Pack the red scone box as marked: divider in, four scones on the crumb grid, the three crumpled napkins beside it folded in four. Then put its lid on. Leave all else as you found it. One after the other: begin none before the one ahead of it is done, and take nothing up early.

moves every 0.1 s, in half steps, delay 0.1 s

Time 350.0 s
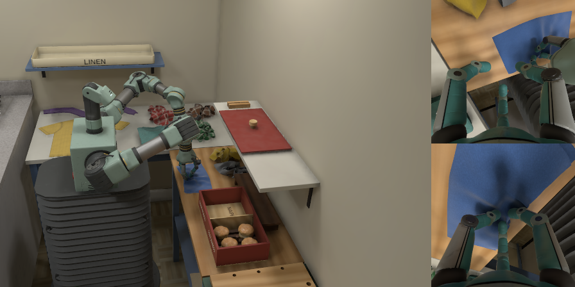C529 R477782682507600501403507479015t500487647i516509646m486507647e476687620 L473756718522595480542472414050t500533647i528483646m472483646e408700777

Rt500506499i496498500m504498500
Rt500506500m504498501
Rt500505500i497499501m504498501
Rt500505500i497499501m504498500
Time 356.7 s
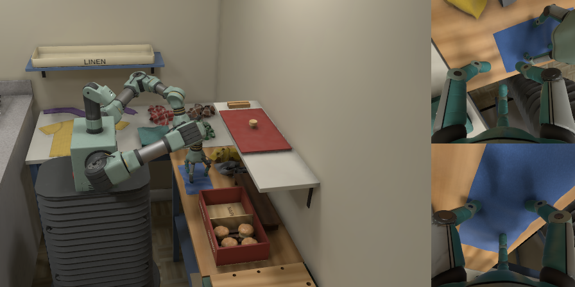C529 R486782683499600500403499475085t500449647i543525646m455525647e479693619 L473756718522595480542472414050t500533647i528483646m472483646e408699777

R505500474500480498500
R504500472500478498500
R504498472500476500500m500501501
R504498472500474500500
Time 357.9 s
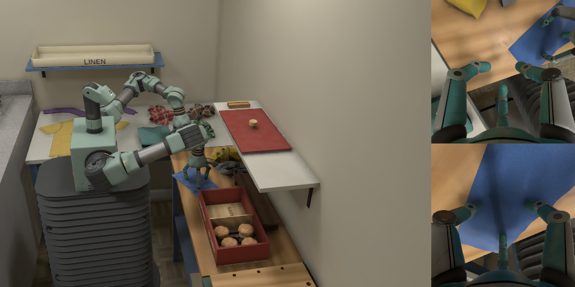C529 R489782672500600499422499437085t500449647i543525647m456525647e481690609 L473756718522595480542472414050t500533647i528483646m472483646e408699777

R502500492502486500500i502500500
hold
hold
R498500498
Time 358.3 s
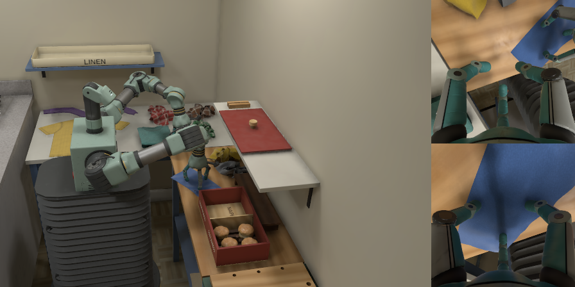C529 R489782671499600500426499433085t500449647i544525647m456525647e481690608 L473756718522595480542472414050t500533647i528483646m472483646e408699777

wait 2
R500500496500496498500
R500500494500492498500m501501500
R501500490500484500500
R501500488502478500500
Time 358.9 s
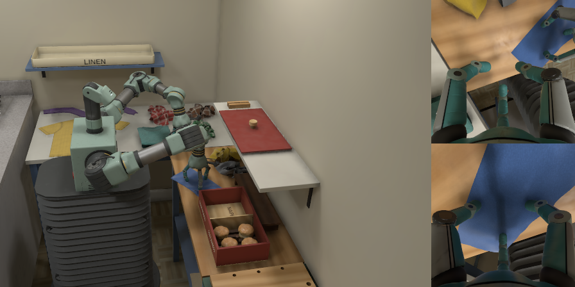C529 R489782670500600500429500430085t500449647i544525647m456525647e481690608 L473756718522595480542472414050t500533647i528483646m472483646e408699777

R501500486500474500500
R501500486500472500500
R503500486500470500500
R503500486502468500500i501500500
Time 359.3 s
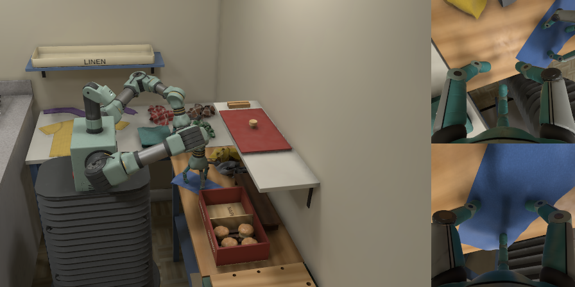C529 R490782668499600499441499419085t500449647i544525647m457526647e482690606 L473756718522595480542472414050t500533647i528483646m472483646e408699777

R503500486502468500500
R501500486502468500500
R501500486500468500500
R501500486500468500500m499500500
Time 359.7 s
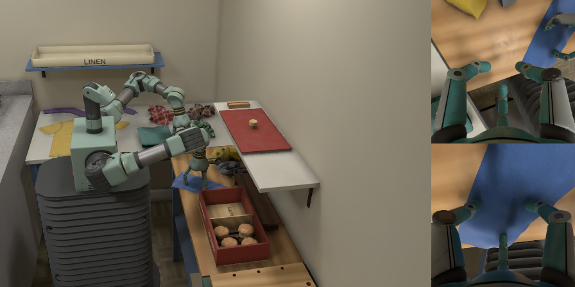C529 R490782666500600500457500410085t500449647i544525646m457526647e482690604 L473756718522595480542472414050t500533647i528483646m472483646e408699777

R501500486500470500500
R501500486500470500500
R501500488502470500500
R501500488502468500500
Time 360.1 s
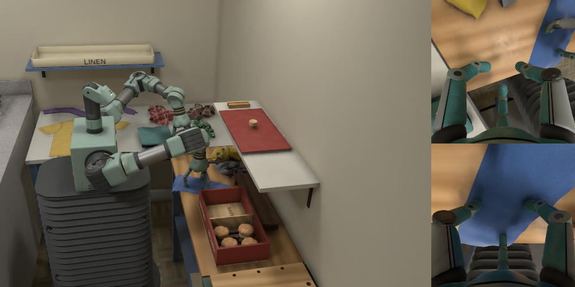C529 R491782664500600500474499403085t500449647i544525646m456525647e482690602 L473756718522595480542472414050t500533647i528483646m472483646e408699777

R501500490502468500500t500501499
R501500490500468500500
R501500490500468500500
R499500488500468500500
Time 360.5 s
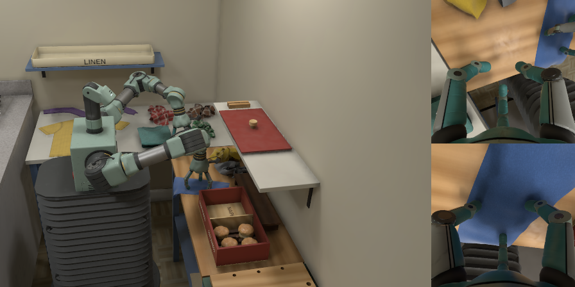C529 R491782663500600500492500400084t500450646i544525646m456525647e483690601 L473756718522595480542472414050t500533647i528483646m472483646e408699777

R499500488500468500500
R499500490500470500500t500499501i502500501m501500500
R502500492502472500500
R500500492502474500500
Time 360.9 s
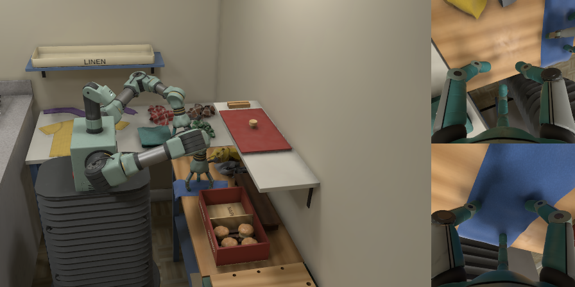C529 R491782661500600499508499400085t500450647i544525647m456525647e483690600 L473756718522595480542472414050t500533647i528483646m472483646e408699777

R500500494502480500500
R498500494500484500500m500501500
hold
hold
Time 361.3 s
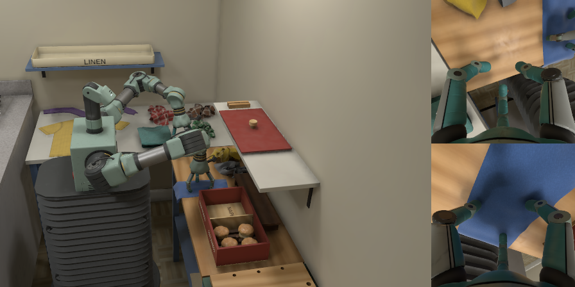C529 R491782660500600500521500402085t500449647i544526647m457525646e483690598 L473756718522595480542472414050t500533647i528483646m472483646e408699777

hold
Ri501499500
hold
Ri500499500
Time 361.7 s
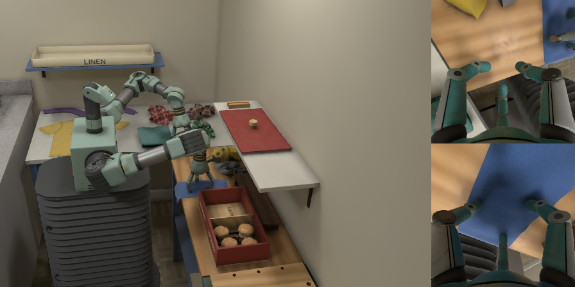C529 R491782660500600500521499402085t500449647i544525647m457525646e483690598 L473756718522595480542472414050t500533647i528483646m472483646e408699777

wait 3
R498488496502498502500t500503499i497498499m504498500 L496500492498496500500t500509500i508496500m492496500
R494476494504496502500t500509499i488493499m512493499 L493504484494492502500t500515500i513493500m487493500
R489462489508492502500t500516497i480489496m520488496 L487508475488486505500
R483454481512488499500t500499500i501501500m498501500 L482512465482482505500
R476456471518482497500t500494501 L480514459478476505500
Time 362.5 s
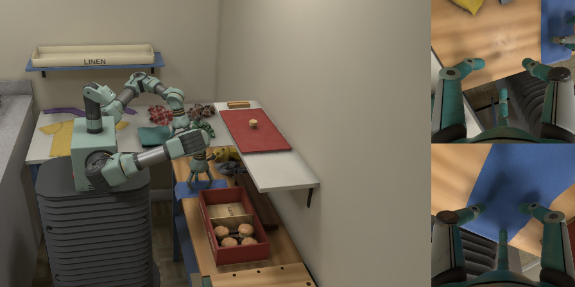C529 R490777659500600503525503403057t500460645i531518645m470517645e482687594 L472758715522595476549468419077t500547647i540477646m460477646e408701777

R474466467522480495500 L478516457478476505500
R481480475516484497500 L484510471
R489490487 L493504484494492502500
L498500496498498500500
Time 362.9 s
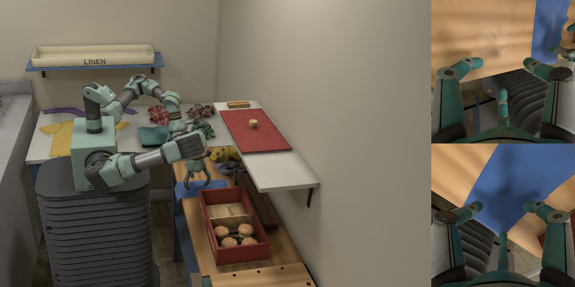C529 R487773655501599513534512407079t500452647i541524646m459524646e481685584 L469760709522593469558462428079t500548647i541476646m459476646e407704778

hold
L498498498
hold
hold
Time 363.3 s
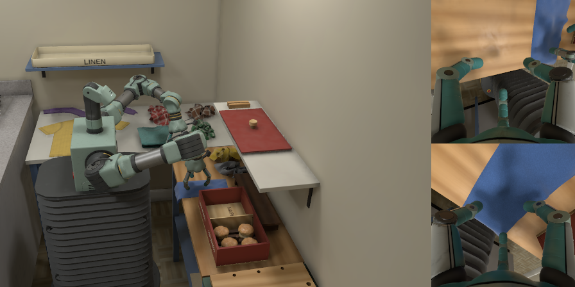C529 R486773655501599513535512407080t500452647i541524646m459524646e481685584 L469760709522592469558462428079t500548647i541476646m459476646e407705778

R493496490504496500500 L496500492498496500500
R487492483508492498500 L493502486494492502500
R478488471514486495500 L489506477488486503500
R470486464518482495500 L486510469484482505500
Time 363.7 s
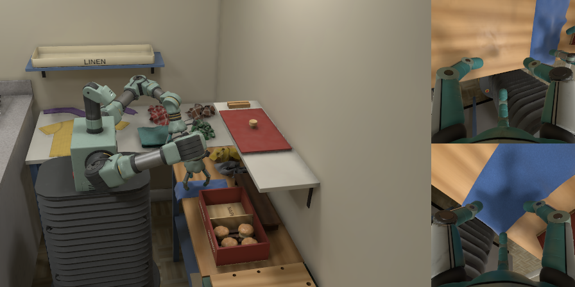C529 R485772653501599516538515409080t500452647i541524646m459524646e481685579 L468761708523592467561460432079t500548647i541476646m459476646e407705779

R465486456522478495500 L482514461480478505500
R463486452524476495500 L482516457478474507500
R463488452526474495500 L482518457476472507500
R465490454528472494500 L482518457476472507500
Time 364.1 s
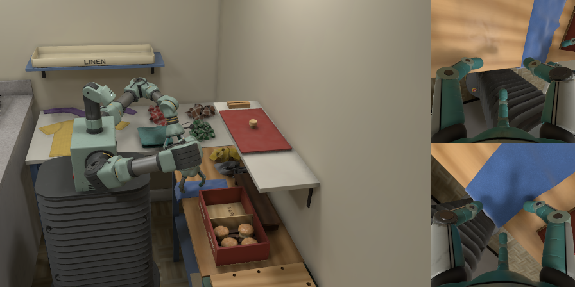C529 R480770647502596528549523416080t500452647i541524646m459524646e479686568 L466763702524589461570456444079t500548647i541476646m459476646e407708779

R470496458528472492500 L482518457476474509500
R472498460527474488500 L482516457475476511500
R474502461527476486500 L481516455475476513500
R474504461527476486500 L480514457473476514500
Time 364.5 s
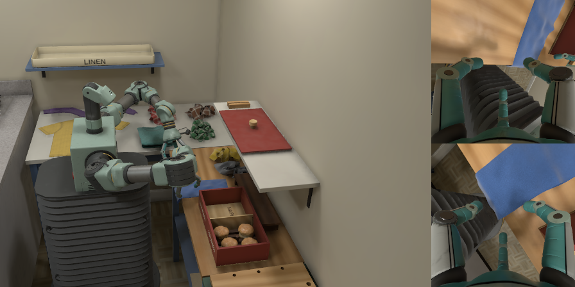C529 R475769640501590543563533430080t500452647i541524646m459524646e475691551 L463767694526584452581454463079t500548647i541476646m459476646e407713780

R476508463527476486500 L480514457475476513500
R478510463527478484500 L480516459473478514500
R480512467527478484500 L482518459475478513500
R482514471527478484500 L486520463475478513500
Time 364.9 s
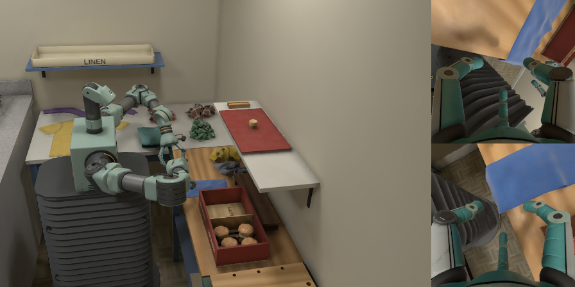C529 R471771634502580559577537447080t500452647i541524646m459524646e467702532 L459770686527577442589457484079t500548647i541476646m459476646e407720780

R487518477527476484500 L488524467475476513500
R491522482525478485500 L492528472475478513500
R493534490519484489500 L495538480480484509500e500534498
R496544496e495550486 L499546486
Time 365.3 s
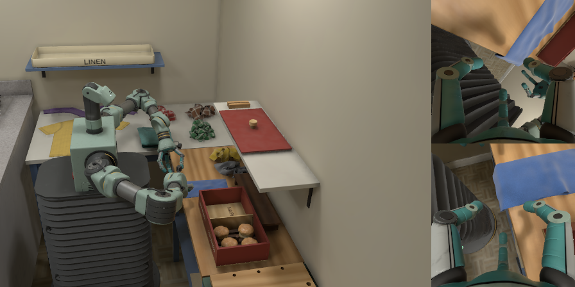C529 R469774631500571570585537462080t500452647i541524646m459524646e461709524 L458774681528571436593463500079t500548647i541476646m459476646e407725780

R496544500504496498500e506538500 L499546490
R498536500 L500536494
R498522500 L498522496
hold
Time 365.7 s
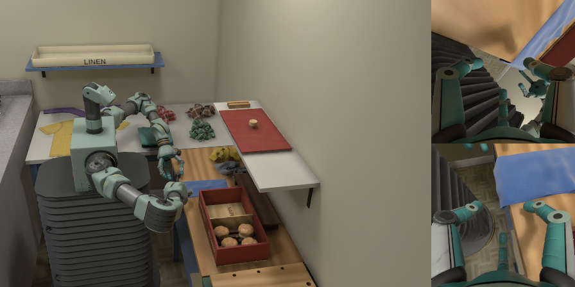C529 R469781631500569572587536466080t500452647i541524646m459524646e461716523 L458781679529570434593464503079t500548647i541476646m459476646e408730779

hold
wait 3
L500498502
R498498502
L500498502500498500500
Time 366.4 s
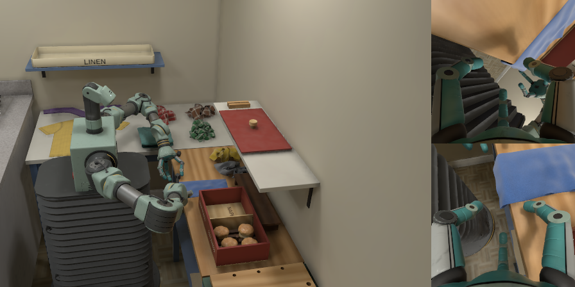C529 R469782631500569572587536465080t500452647i541524646m459524646e461717523 L458782679529570434593464503079t500548647i541476646m459476646e408730779

hold
hold
hold
R500498506
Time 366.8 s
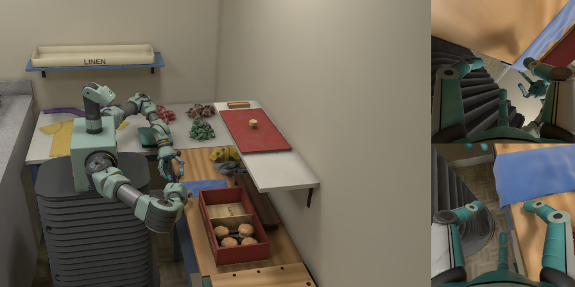C529 R469782631500569572587536465080t500452647i541524646m459524646e461717523 L458782680529570435593464504079t500548647i541476646m459476646e408731779

R503500512
R505500524
R506502532
R504500540
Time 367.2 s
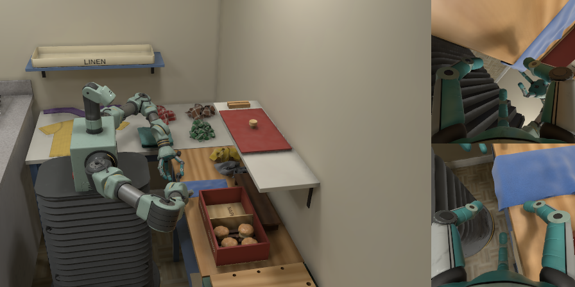C529 R470783634500569572587536466080t500452647i541524646m459524646e464717526 L458782680529570435593464504079t500548647i541476646m459476646e408731779

R504502542
R501500546
R497500546
R493498546
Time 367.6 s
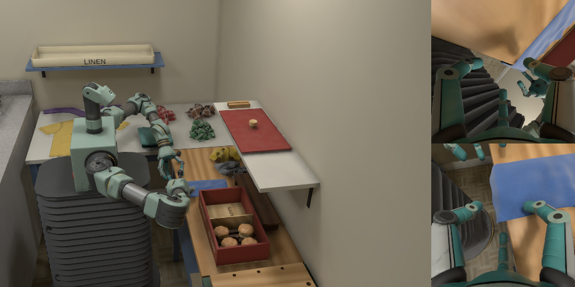C529 R470783642499570572587536466080t500452647i541524646m459524646e470720533 L458782680529570435593464504079t500548647i541476646m459476646e408731779

R491498545
R490498543
R488498539
R490496531
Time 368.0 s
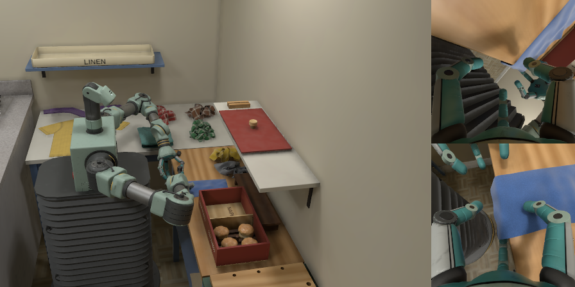C529 R469783649500569572587536465080t500452647i541524646m459524646e474722538 L458782680529570435593464504079t500548647i541476646m459476646e408731779

R491498521
hold
hold
hold
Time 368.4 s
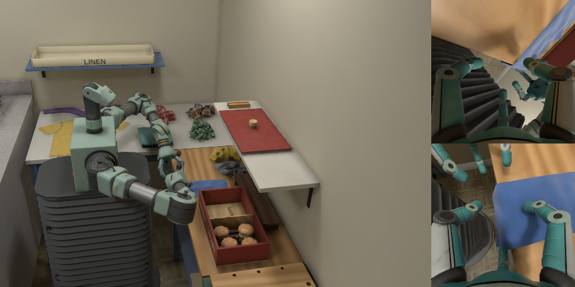C529 R468783652500569572587536465080t500452647i541524646m459524646e477724543 L458782680529570435593464504079t500548647i541476646m459476646e408731779

R498496496t500504500i496498500m503498500
R498494494t500512500i490494500m510494500
R496492492t500512500i490494500m510494500
R496492492t500512500i490494500m510494500
R496492492t500513500i490494500m510494500
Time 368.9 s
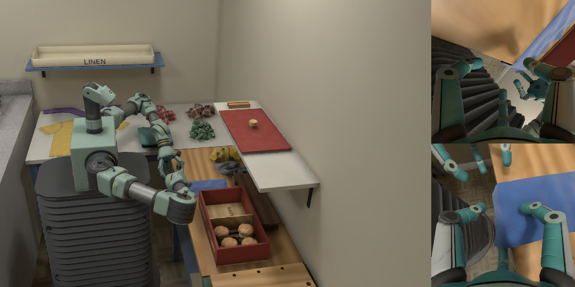C529 R468782652500569572587536466060t500463647i533519646m467519646e476723542 L458782680529570435593464504079t500548647i541476646m459476646e408731779

R498492494t500506500i490494500m510494500e498486500
R498492494t500506500i496498500m504498500
R498492494i496498500m504498500
R496492494t500506498i496498498m504498498
